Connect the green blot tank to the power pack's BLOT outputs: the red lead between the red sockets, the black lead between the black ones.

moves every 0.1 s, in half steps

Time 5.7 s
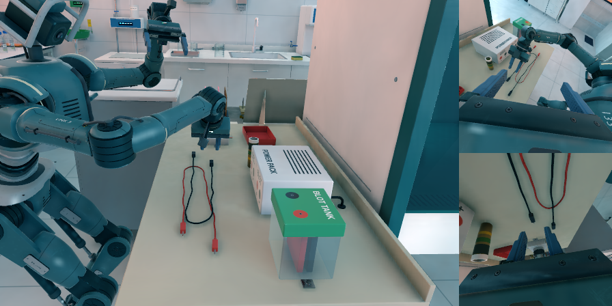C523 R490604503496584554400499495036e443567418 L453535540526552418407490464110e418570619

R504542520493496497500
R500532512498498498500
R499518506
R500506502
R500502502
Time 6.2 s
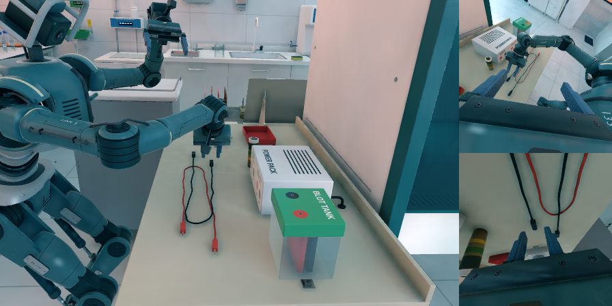C523 R491611506497586551400500493036e445570421 L453535540526552418407490464110e418570619

hold
R500500500
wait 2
R500502502
R501506504500500500485
R502518510500502500500
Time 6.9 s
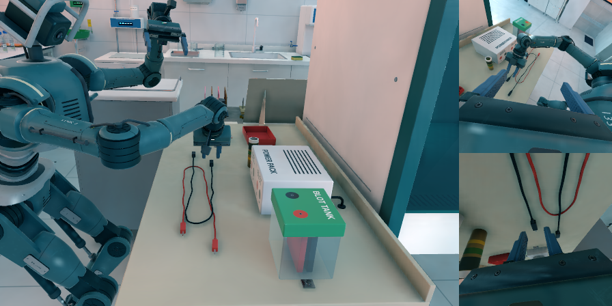C523 R491612507497586552400500493030e445570421 L453535540526552418407490464110e418570619

R503530518
R501532518
R501526516
R500520512500502500500
R500516510
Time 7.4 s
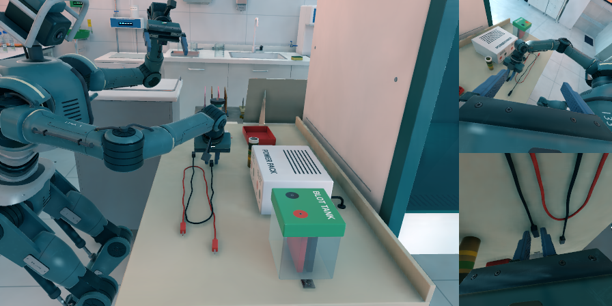C523 R491619511497586551400500495021e446573425 L453535540526552418407490464110e418570619

hold
R500504502
R500500500500500500479
R500500500
hold
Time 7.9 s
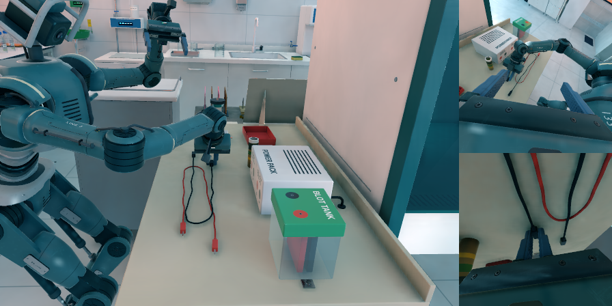C523 R491620512497586551400500495013e446574425 L453535540526552418407490464110e418570619

hold
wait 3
R500496500
R501488496500504500500
R502478491500510500500
R505468481500518500500
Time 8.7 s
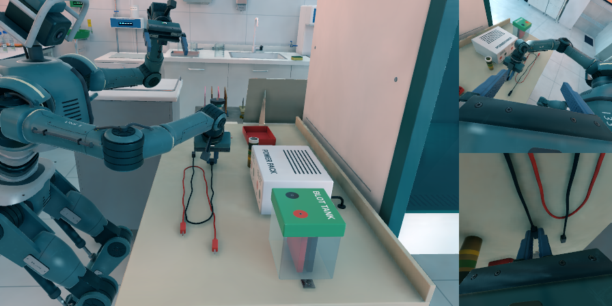C523 R492618511499586551400500499012e446572424 L453535540526552418407490464110e418570619

R505464471500524500500
R508466456500530500500
R510472445500534500500
R512474441500536500500
R511476439498536502500e475474452
